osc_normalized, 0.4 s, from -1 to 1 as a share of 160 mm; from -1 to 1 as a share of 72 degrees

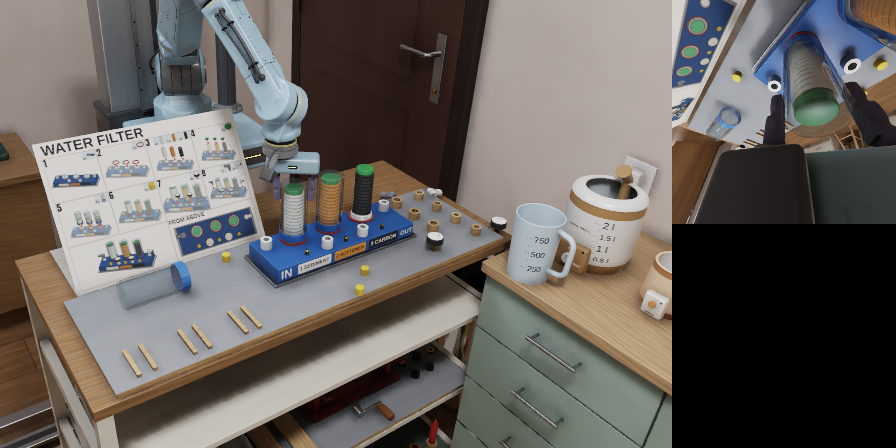R 550 -8 963, 0 0 -100, 55 83 -1, 57. Base. Camera 1548 -616 1584, -69 52 -51, 58 81 5

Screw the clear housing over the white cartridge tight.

[-0.001, -0.002, -0.001, 0.000, 0.001, 0.005, -0.40, 0.000, 0.000, 0.000]
